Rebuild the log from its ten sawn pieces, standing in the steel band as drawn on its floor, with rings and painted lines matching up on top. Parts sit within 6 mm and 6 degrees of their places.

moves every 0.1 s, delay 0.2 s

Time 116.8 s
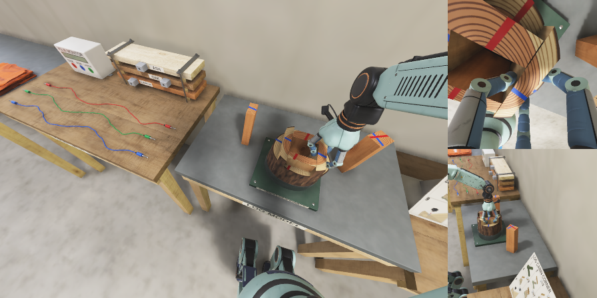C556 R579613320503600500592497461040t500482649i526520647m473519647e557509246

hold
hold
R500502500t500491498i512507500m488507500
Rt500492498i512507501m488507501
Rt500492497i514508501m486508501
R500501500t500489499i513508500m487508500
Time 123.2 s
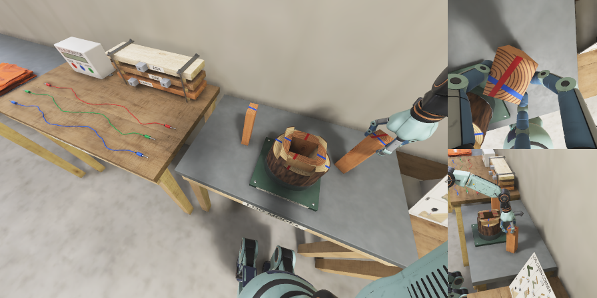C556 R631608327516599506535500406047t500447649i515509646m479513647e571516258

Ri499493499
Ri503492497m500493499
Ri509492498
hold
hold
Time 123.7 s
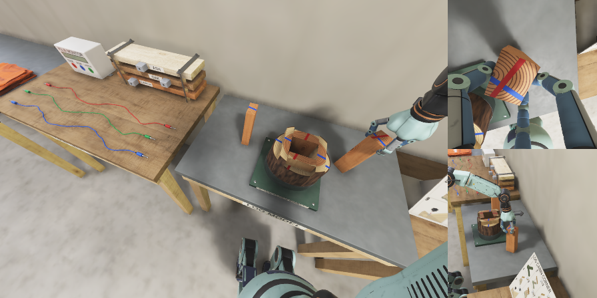C556 R631608327516599506535500407046t500450649i514511648m480514649e571516258

hold
R500491500
R500479500500499500500
R499465500500497500500
R498455499500496500500
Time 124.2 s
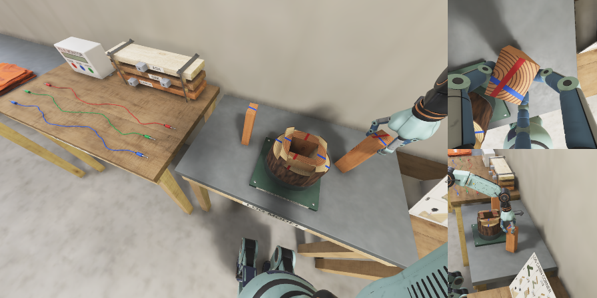C556 R631606327516599506536500407049t500450649i521511648m480514649e571516258

R498448500500496500500
R498445500500496500500
R498444500500495500500
R498445499500493500500
R496444500500491500500
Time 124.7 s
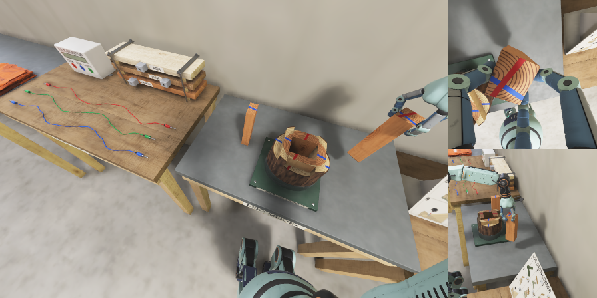C556 R630580327515599507543500410049t500450649i521511648m480514649e568514253

R495447500500488500500
R494463500500485500500
R493478501500482500500
R492490501500481500500
R491496502500481501500
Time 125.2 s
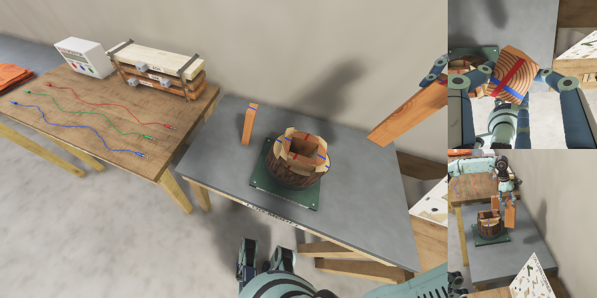C556 R628555327514599510562500421050t500450649i521511648m480514649e568513253

R491499501500481501500
R491500502500481500500
R491500502500481500500
R491500502501481501500
R491499502501481501500
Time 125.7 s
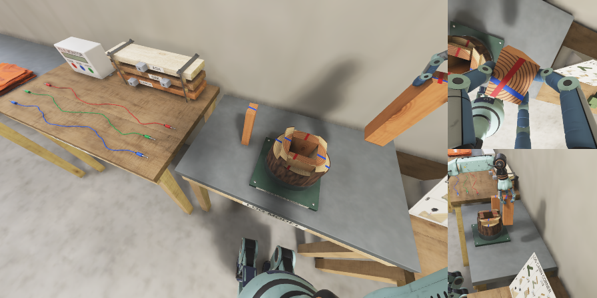C556 R623554328509599514586499448050t500450649i521511648m480514649e567512251

R491498502500481500500
R490499502500481500500
R490499502500481500500
R489499502500481501500
R489499503500481501500
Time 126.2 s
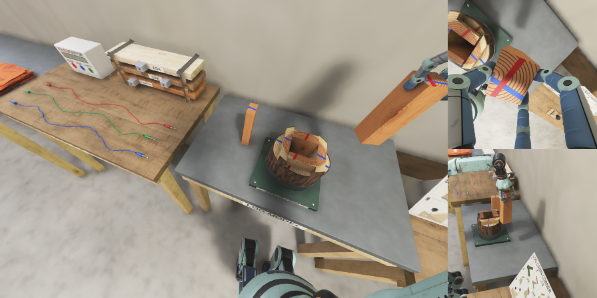C556 R618554329503598517598500482050t500450649i521511648m480514649e566512250

R489499503500481500500
R489499502500481500500
R488499502500481501500
R489499503500482501500
R489499503500483500500
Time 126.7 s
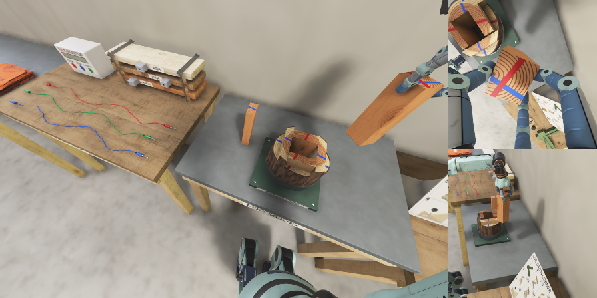C556 R611554331497598517598500519050t500450649i521511648m480514649e565512250

R490499502500484500500
R491499501500487501500
R494499501500491501500
R497499500500495500500
hold
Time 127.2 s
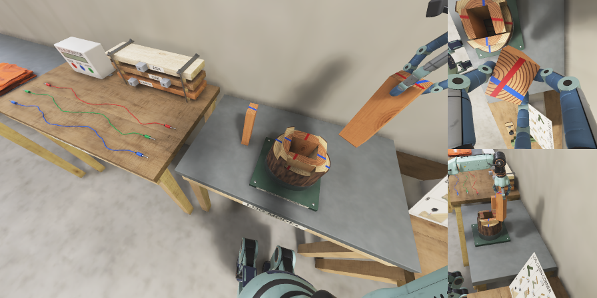C556 R606554332492598515589500546050t500450649i521511648m480514649e565512251

hold
hold
R498498501500497501500
R495498501500492500500
R492499501500488500500
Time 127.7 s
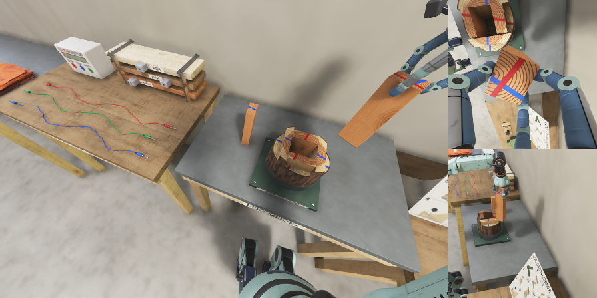C556 R605554332492598515587500549050t500450649i521511648m480514649e565512251

R489499501500485500500
R488499502500483500500
R487499502500482501500
R486499502500481501500
R486499502500480500500
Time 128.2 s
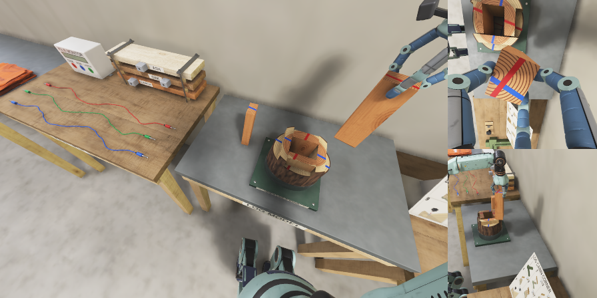C556 R600554333488598513572499570050t500450649i522511648m480514649e565512252

R486499501499481500500
R486499501499481501500
R485499501500481501500
R486499501500481500500
R485499500500481500500
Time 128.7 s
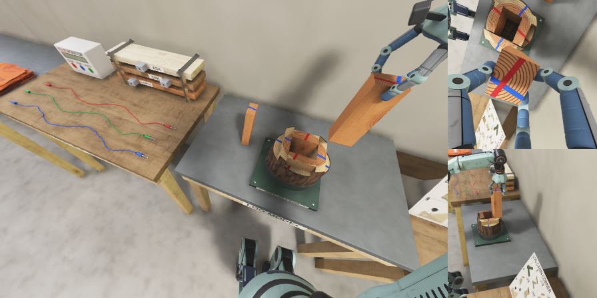C556 R592554334484598507542500591050t500450649i522511648m480514649e564513254

R485500500500481500500
R485499500500481500500
R486499500499482501500
R485499499499481501500
R485499499500481500500
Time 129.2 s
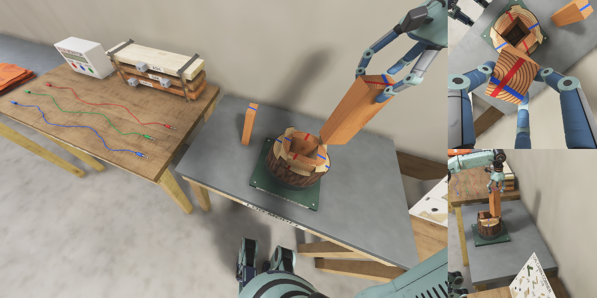C556 R584554334483598502507499600050t500450649i522511648m480514649e562513254

R485499499500481500500
R485499498500481500500
R485499498500481500500
R485499498499481500500
R485499498499481500500
